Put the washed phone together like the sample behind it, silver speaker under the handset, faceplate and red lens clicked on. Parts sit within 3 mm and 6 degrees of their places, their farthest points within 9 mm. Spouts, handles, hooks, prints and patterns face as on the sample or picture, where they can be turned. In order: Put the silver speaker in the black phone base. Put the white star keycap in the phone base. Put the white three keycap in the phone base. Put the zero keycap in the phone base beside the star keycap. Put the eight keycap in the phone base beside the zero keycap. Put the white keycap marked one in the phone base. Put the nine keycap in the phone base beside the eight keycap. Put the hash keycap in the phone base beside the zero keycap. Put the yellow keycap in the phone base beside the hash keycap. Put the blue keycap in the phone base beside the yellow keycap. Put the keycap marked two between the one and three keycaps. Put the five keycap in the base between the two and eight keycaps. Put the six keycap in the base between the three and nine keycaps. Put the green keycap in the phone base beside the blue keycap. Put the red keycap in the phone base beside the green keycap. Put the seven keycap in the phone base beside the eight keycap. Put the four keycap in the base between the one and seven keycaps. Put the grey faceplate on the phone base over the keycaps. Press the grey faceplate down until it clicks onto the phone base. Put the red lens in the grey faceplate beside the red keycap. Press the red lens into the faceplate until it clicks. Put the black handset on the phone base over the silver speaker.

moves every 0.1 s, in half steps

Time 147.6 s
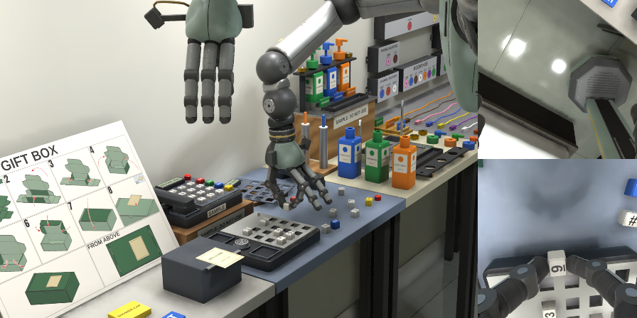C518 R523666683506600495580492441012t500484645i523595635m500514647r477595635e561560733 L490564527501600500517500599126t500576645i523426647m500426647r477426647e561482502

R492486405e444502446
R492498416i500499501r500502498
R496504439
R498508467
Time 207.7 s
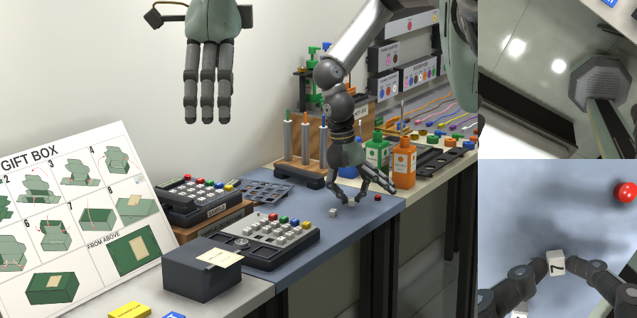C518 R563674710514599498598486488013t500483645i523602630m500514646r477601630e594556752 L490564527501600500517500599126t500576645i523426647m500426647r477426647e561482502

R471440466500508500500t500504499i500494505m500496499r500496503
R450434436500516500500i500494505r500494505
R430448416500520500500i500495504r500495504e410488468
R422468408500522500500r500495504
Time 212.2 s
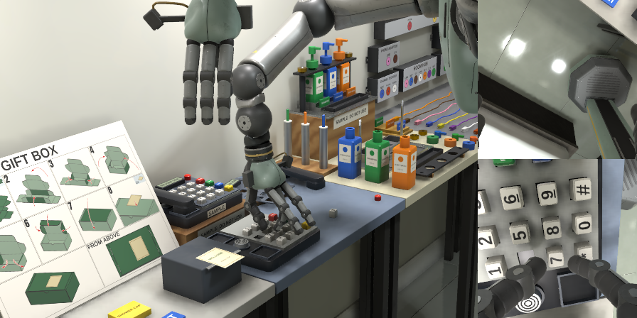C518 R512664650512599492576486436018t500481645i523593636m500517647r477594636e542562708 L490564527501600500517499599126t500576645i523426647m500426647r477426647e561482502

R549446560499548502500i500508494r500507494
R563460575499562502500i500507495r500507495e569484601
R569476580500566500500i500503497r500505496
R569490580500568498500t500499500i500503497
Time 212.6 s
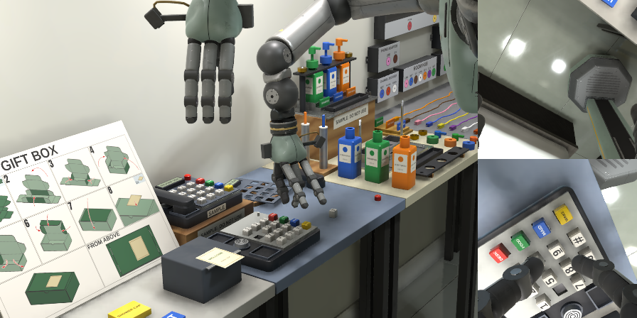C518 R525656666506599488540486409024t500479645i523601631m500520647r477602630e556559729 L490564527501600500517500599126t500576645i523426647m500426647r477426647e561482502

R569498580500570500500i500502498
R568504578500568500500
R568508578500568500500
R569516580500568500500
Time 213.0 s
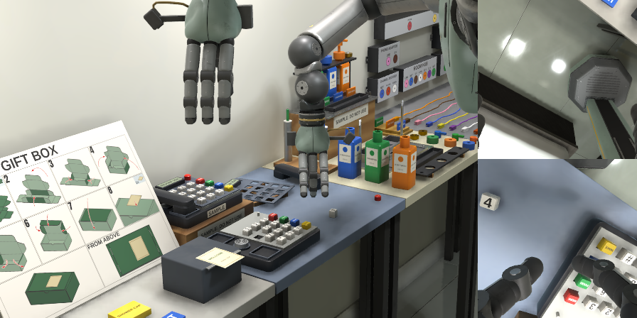C518 R539658683499599486489486402024t500478645i523602629m500520647r477602629e579559746 L490564527501600500517499599126t500576645i523426647m500426647r477426647e561482502

R568526576500566500500
R559544568500558500500
R548554554500548502500
R531550534500530502500e532502507
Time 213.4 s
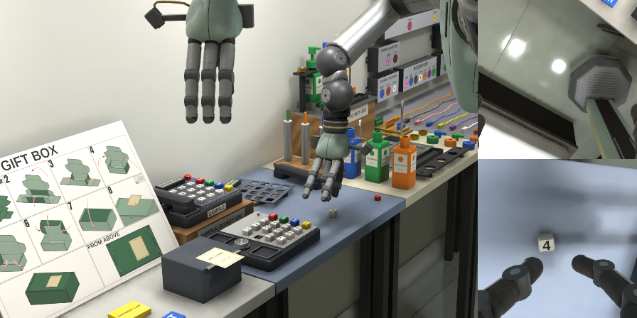C518 R550666696493599488453486413024t500478645i523602629m500520647r477602629e599559753 L491564527501600500517500599126t500576645i523426647m500426647r477426647e561482502

R513536513500512500500
R500516502
R502504500
hold
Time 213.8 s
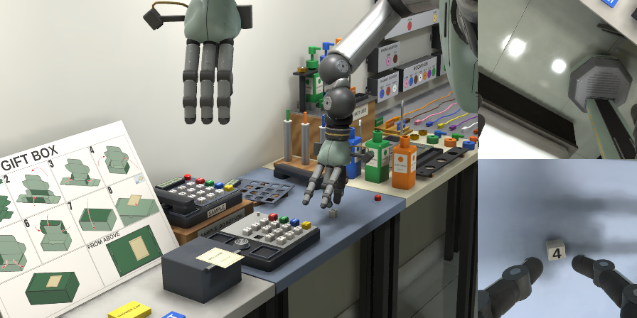C518 R551671698493599488448486416025t500478645i523602629m500520647r477602629e600560753 L490564527501600500517500599126t500576645i523426647m500426647r477426647e561482502

R504498499
hold
hold
R500500498
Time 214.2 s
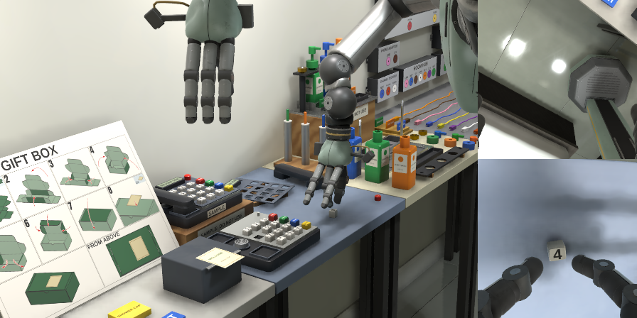C518 R551671698493599488448486415025t500478645i523602629m500520647r477602629e600560753 L490564527501600500517500599126t500576645i523426647m500426647r477426647e561482502

hold
R501498498
hold
hold
hold
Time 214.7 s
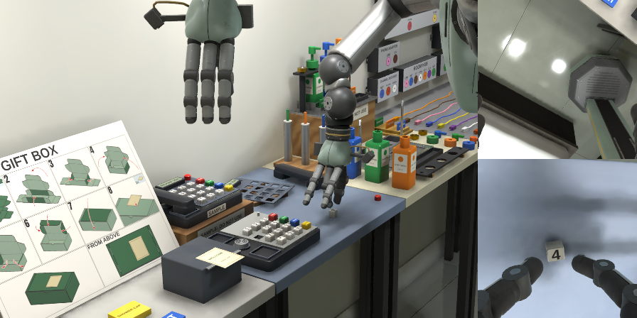C518 R551671697493599488449486415025t500478645i523602629m500520647r477602629e599560753 L490564527501600500517500599126t500576645i523426647m500426647r477426647e561482502

R502512500500498500500
R501524498
R501524498
R501516498t500502500m500498500
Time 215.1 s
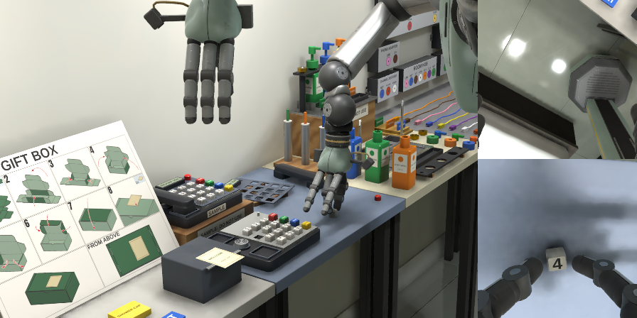C518 R551675697493599488449486415025t500478645i523602629m500520647r477602629e598562752 L490564527501600500517500599126t500576645i523426647m500426647r477426647e561482502

R502510500t500506500m500494500
hold
R502500500t500506500m500494500
Rt500506500m500494500
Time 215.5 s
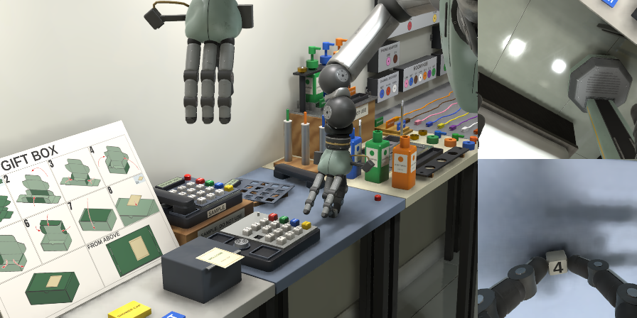C518 R551677697493599488449486415015t500483646i523602629m500516648r477602629e598562752 L490564527501600500517500599126t500576645i523426647m500426647r477426647e561482502

Rt500503499i500499501m500495498r500499501
R500496500i500496504r500497503
R500480498500498500500i500494505r500496504
R497462495500490500500
R483446481500464500500i500497502
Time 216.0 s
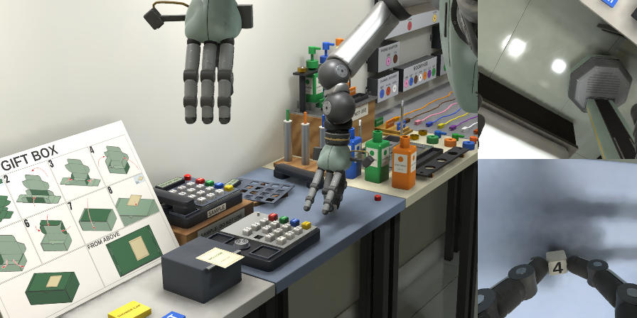C518 R551673697493599488452486413014t500483645i523597634m500515647r477599632e598561752 L490564527501600500517500599126t500576645i523426647m500426647r477426647e561482502

R467440467500436500500i500497502
R457452457500420500500i500497502r500498501
R454470455500414500500e417496471
R452480454500414500500r500498502e411498464
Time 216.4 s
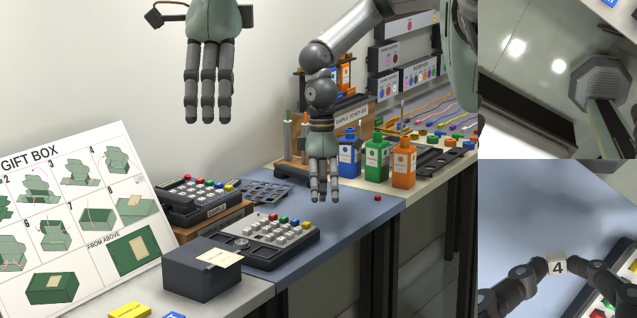C518 R542663688501599486506486401014t500483645i523594636m500515647r477596634e586559749 L490564527501600500517500599126t500576645i523426647m500426647r477426647e561482502

R452484454502414500500i500499501r500496503e407498456
R456488453502412500500e410496452
R456490455500412500500r500498501e415494446
R456494455500414500500r500499500e421494443
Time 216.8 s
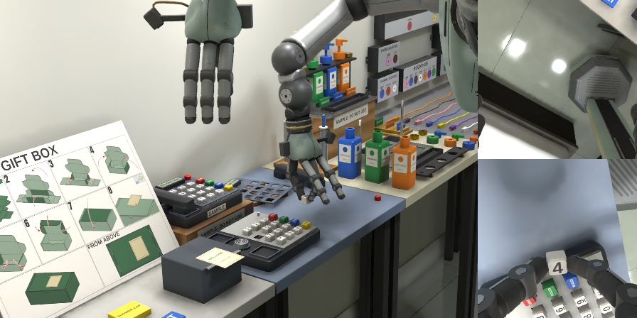C518 R532660679509599489565486426014t500483645i523593636m500515647r477593637e567558738 L490564527501600500517500599126t500576645i523426647m500426647r477426647e561482502

R454496453500412500500e421494435
R454496453500410502500e424488430
R456498455500412502500
R456500455500414500500
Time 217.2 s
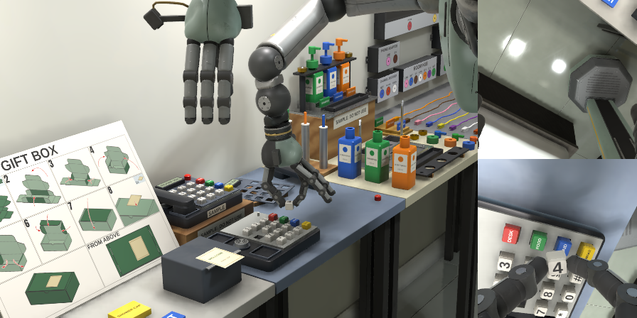C518 R522660669514599497598486483014t500483645i523593637m500515647r477593636e550556723 L490564527501600500517500599126t500576645i523426647m500426647r477426647e561482502

R456500453500414500500
R456502453500412502500
R458506454500412502500
R459510458500416502500
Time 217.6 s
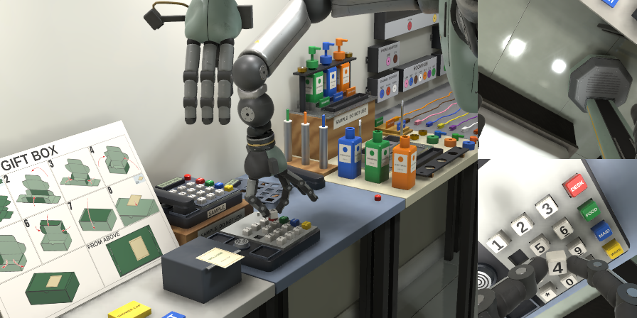C518 R512661658513599506588486546014t500483645i523593637m500515647r477593636e539554706 L490564527501600500517500599126t500576645i523426647m500426647r477426647e561482502

R464512463500424502500
R475514473500446500500
R486514485500468500500
R495510495
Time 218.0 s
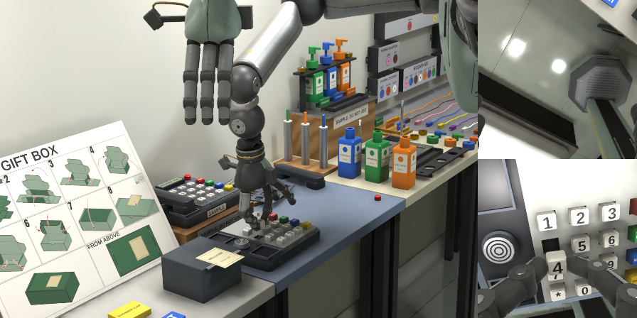C518 R505664652509599511561485578014t500483645i523593637m500515647r477593636e535553695 L490564527501600500517500599126t500576645i523426647m500426647r477426647e561482502

R500504500499496502500
hold
hold
hold
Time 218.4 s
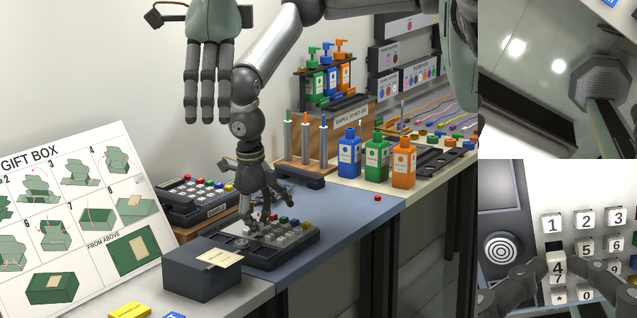C518 R505665652508599511559486579014t500483645i523593637m500515647r477593636e535554695 L490564527501600500517500599126t500576645i523426647m500426647r477426647e561482502

hold
R505498503
hold
R503498503
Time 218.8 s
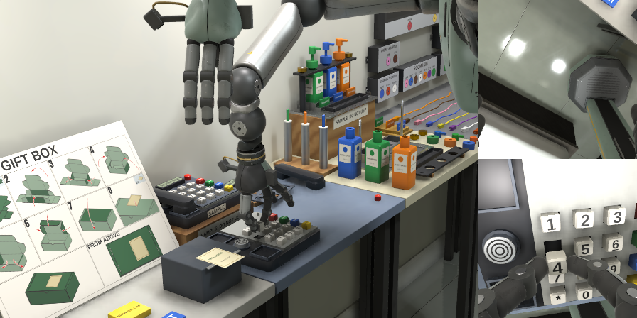C518 R505665652508599511559486579014t500483645i523593637m500515647r477593636e535554695 L490564527501600500517500599126t500576645i523426647m500426647r477426647e561482502

hold
hold
R501508504498500500500
R499518504494502501500
R501520504e502508501
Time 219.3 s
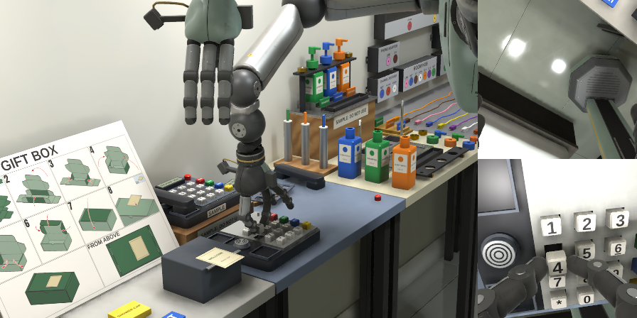C518 R505667653508599509560488579014t500483645i523593637m500515647r477593636e535555696 L490564527501600500517499599126t500576645i523426647m500426647r477426647e561482502

R501514504
R502508501
R502506501
R502502501
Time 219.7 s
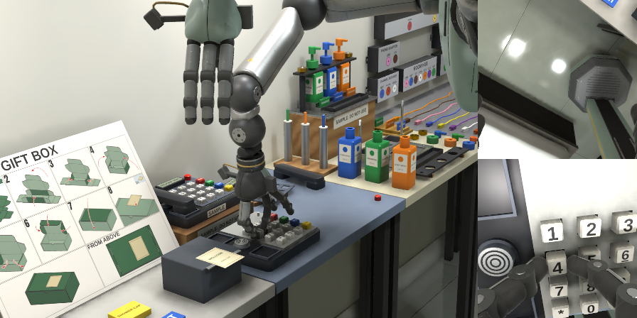C518 R505669653508599508560489579014t500483645i523593637m500515647r477593636e535556696 L490564527501600500517499599126t500576645i523426647m500426647r477426647e561482502

R502500501
hold
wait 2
R502500500t500502499m500498499
Rt500501500m500500501
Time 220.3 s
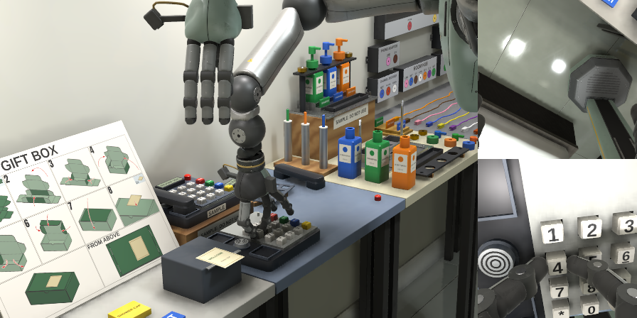C518 R505669653508599508560489579014t500483645i523593637m500515647r477593636e535556696 L490564527501600500517500599126t500576645i523426647m500426647r477426647e561482502

Rt500499500m500501500
Rt500498500
Rt500498500m500501499
R502496501t500498500m500502500
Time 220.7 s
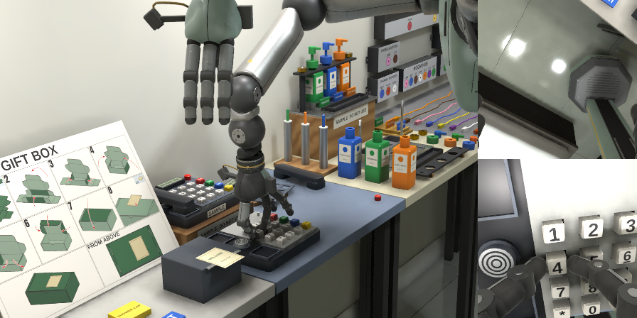C518 R505670652508599508560489579017t500481645i523593637m500516646r477593636e535556695 L490564527501600500517500599126t500576645i523426647m500426647r477426647e561482502

R501480504t500496500m500504500
R502462510498498500500t500498500
R505454538491496506500t500496500i500504497m500505500r500505497
R510456566488494511500t500494500i500507495m500507500r500507495
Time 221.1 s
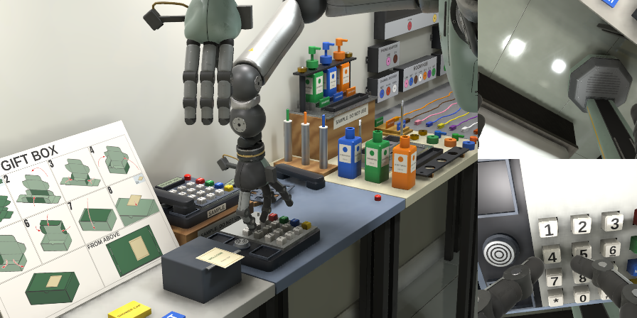C518 R505663656506600506559492580023t500479645i523594636m500520646r477594636e537551702 L490564526501600500517499599126t500576645i523426647m500426647r477426647e561482502

R509472564488496511500t500491499i500507494m500508500r500507495
R507488546492498508500i500506495r500505496
R505498521497498503500
Rt500498500r500502498
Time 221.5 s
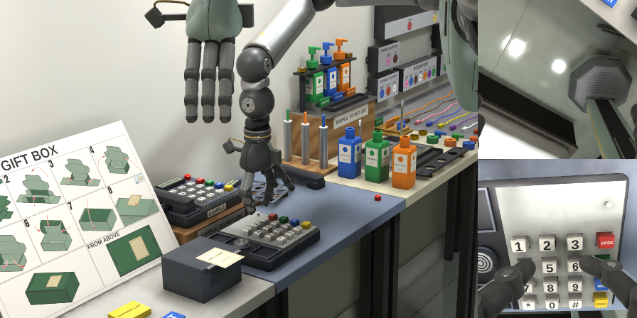C518 R506660666500600500557500582038t500471645i523602630m500527647r477601630e544548715 L491564527501600500517500599126t500576645i523426647m500426647r477426647e561482502

Ri500501499
R502498500
Rm500501500
Rt500493502i500496503m500507502r500497503
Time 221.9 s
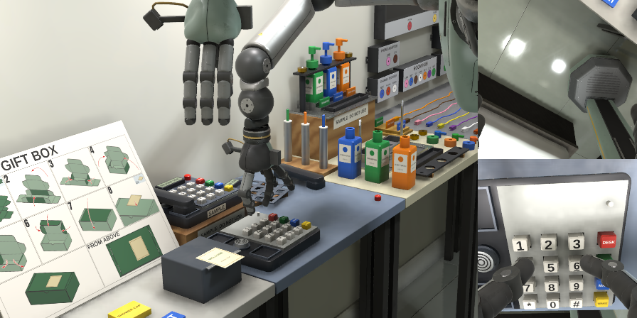C518 R506660665500600500557500582040t500470645i523602629m500528647r477602629e544548715 L490564527501600500517499599126t500576645i523426647m500426647r477426647e561482502

Rt500478505i500487510m500521504r500488510
Rt500463502i500478514m500536502r500478514
Rt500463499i500476514m500537498r500479513
Rt500470496i500482509m500524497r500485508
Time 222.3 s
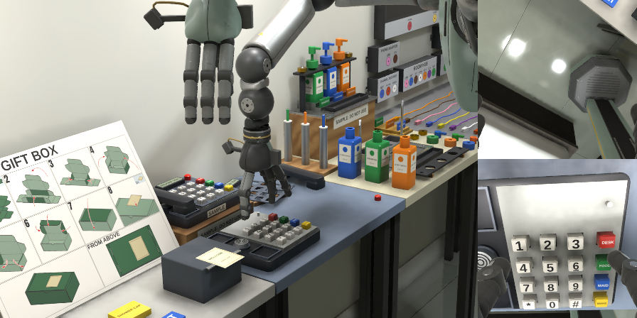C518 R506660665500600500557500582100t500442649i523584642m500559650r477584642e544548715 L490564527501600500517500599126t500576645i523426647m500426647r477426647e561482502

Rt500483496m500515496r500490504
Rt500491497m500507498
hold
R503496503t500499499i500497501m500499500r500497501
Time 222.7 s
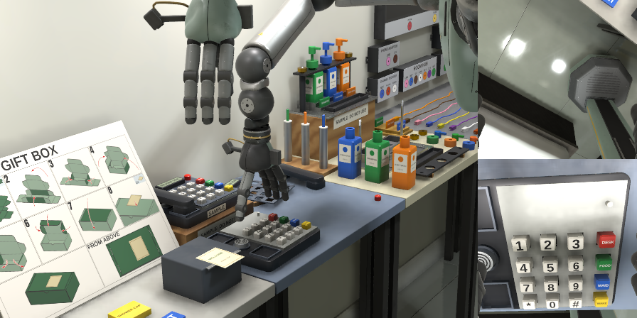C518 R506660665500600500557500582126t500426645i523574646m500573647r477575646e544548715 L490564527501600500517500599126t500576645i523426647m500426647r477426647e561482502

R503484514t500504500i500494501m500494500r500494501
R504472532502498500500t500507500i500491500m500491500r500491501
R507472570505492497500t500510500i500489500m500489500r500489500
R510480609509488494500t500510500i500490500m500489500r500489500
